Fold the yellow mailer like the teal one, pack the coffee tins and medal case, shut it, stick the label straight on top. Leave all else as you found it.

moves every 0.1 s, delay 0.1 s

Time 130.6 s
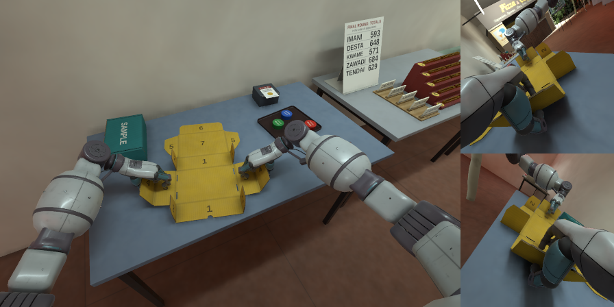C547 R521679388477597497404476485024t525527636i525587635m509555593e611620301 L429680374523597504404524485023t525472636i525413635m509445593e393635262 E490547

R483473496498500507500t500502498 L517474501500500493500t500498498
R478475494498500507500 L522476501501500493500t499497497
R475479494498500507500t500505497e494502502 L525480502501500493500t499496497
R477487495499500506500 L523486502500500494500
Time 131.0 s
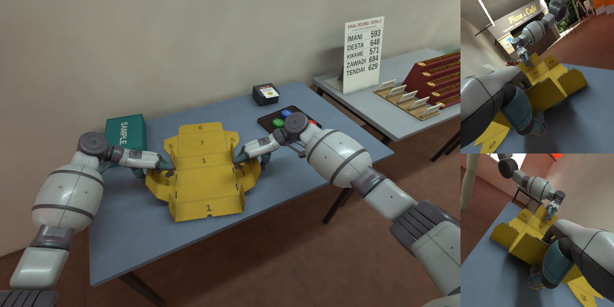C547 R514666387467594495407466486025t525525635i525587635m509555593e611620301 L437668375533594506407534485023t525473634i525413635m509445593e394636263 E490547

R482492497499500505500t499505497m500500499 L518492502500500495500
R490497498t499506498 L510498501t500496499
Rm500499500
Lt500496499m500501500
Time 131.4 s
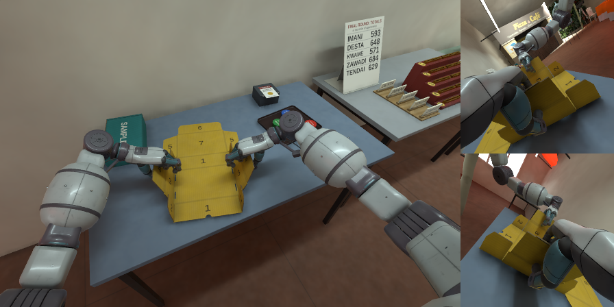C547 R507663385462592494409461486023t524528633i525587635m509555592e608621301 L444664376538592506409539486022t524472633i525413635m509445593e398637263 E490547

Rt500505498 L501501499
hold
hold
Rt500503499
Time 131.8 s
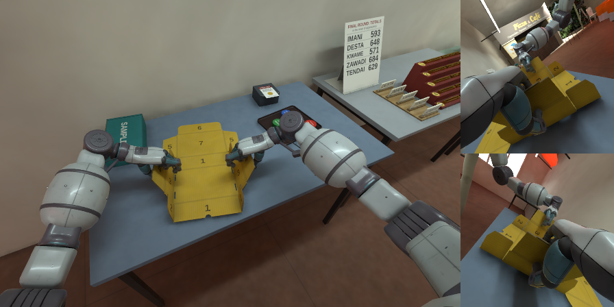C547 R507663385462592494409461486021t524530632i525587635m509554593e608621301 L444664376538592506409539486021t524471633i525413635m509446593e398637264 E490547

Rt500503500
R499501499m499499501 Lt500496499
R503503500500500501500 L497503499500500499500
R521510503499500504500t501502500 L479510496501500495500
R539518506498500508500t501502500 L461518494501500492500t500497500m500500501
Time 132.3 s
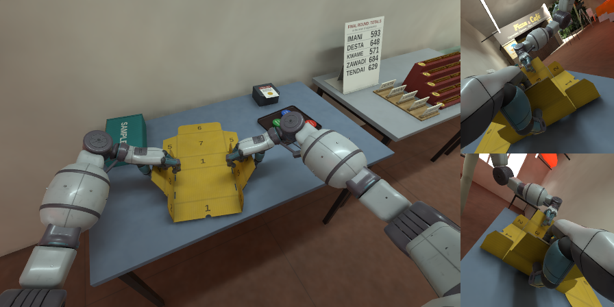C547 R508663386460592494410460486020t524531633i525587635m508554593e608621301 L443665375540592507409540486020t524470632i525413635m509446593e398637263 E490547

R545522506498500509500 L455522493501500491500
R542515506499500508500t501500500m501501499 L458515494501500492500t500500501
R537493506499500503500t500498500e514491499 L463493494500500498500t500502501
R530469506500500498500 L470469495500500503500t500503501
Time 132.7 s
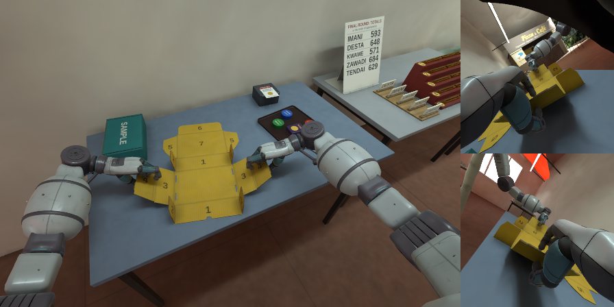C547 R527670388449586492415449487019t525532633i525587635m508554593e611623296 L424671372551586508415551486018t524468633i525413635m509446593e394636261 E490547

R517453504 L483454497m500500499
R504456497501500498500 L498455501498501502500
R495471490507502497500 L512465516494501507500
R490484485513503495500 L522476531492501513500
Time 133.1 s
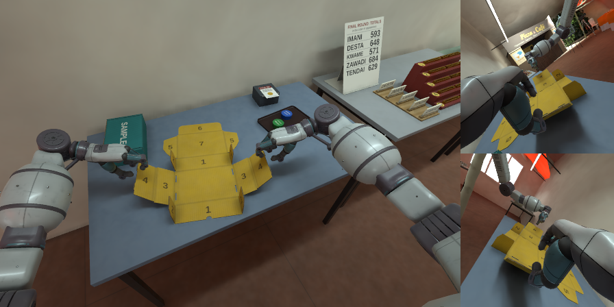C547 R532651389453588495413453486021t524530633i525587635m509554593e619617297 L419653373546589506413547486020t524470634i525413635m509446593e387632262 E490547

R489491481516503495500e526496474 L528489537491502515500
R488492479517504496500e525495474 L529498538491502515500
R487495478517504496500 L529504538491502515500
R486499477517504496500 L528509537491501516500
